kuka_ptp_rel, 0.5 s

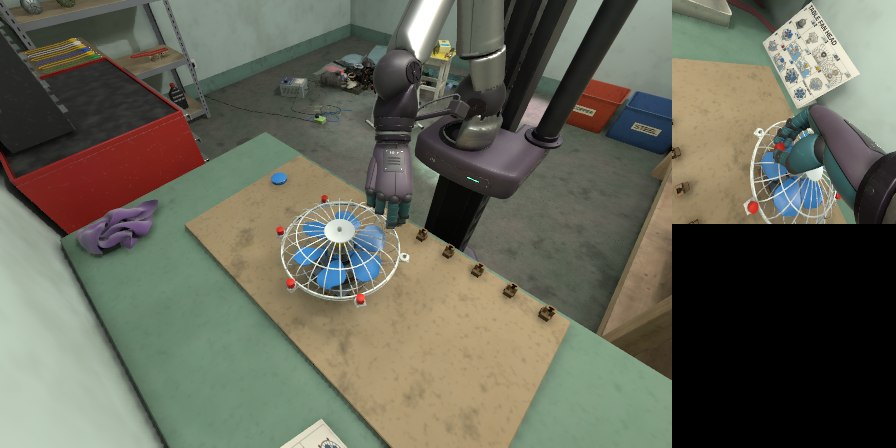R joints 71 16 75 120 15 27 -51, 457 62 202, -1 0 -100, 78 63 0, 7, tips 16 34 124, 24 55 126, 6 56 125, -10 42 56, -22 42 51. Torso joints 668. Base. Camera 795 263 626, -45 -48 -76, -70 71 -3

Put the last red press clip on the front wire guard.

PTP_REL {A1 -15.09, A2 2.77, A3 -10.19, A4 0.07, A5 -5.20, A6 -5.94, A7 6.43}
GRIP(0.0)
